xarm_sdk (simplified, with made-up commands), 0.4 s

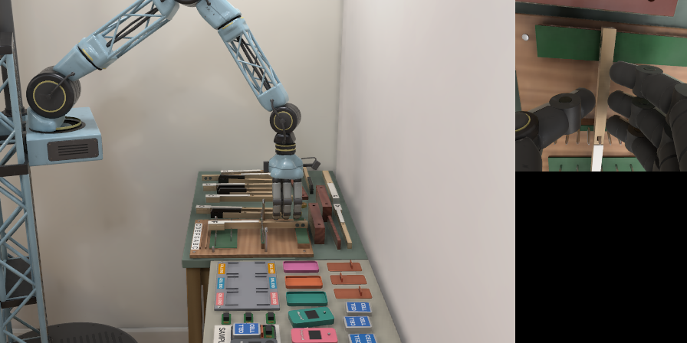R 677 -291 82, -1 -8 -100, -26 -96 8, 11, tips 0 -18 175, 30 16 178, 0 17 178, -30 17 178. Camera 5 -2009 833, 30 90 -32, 95 -32 0
arm.set_servo_cartesian([676.8, -291.4, 82.0, 175.4, -0.5, -15.1])
arm.set_gripper_position(63)
arm.move_thumb(0.0, -17.9, 174.9)
arm.move_index(30.3, 16.2, 177.8)
arm.move_middle(0.0, 16.7, 177.7)
arm.move_ring(-30.3, 17.0, 177.8)

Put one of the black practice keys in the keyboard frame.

arm.set_servo_cartesian([688.2, -230.2, 126.0, 175.5, -0.2, 8.8])
arm.set_gripper_position(78)
arm.move_thumb(0.0, -19.8, 175.9)
arm.move_index(30.3, 17.2, 177.8)
arm.move_middle(0.0, 17.7, 177.7)
arm.move_ring(-30.3, 18.0, 177.8)
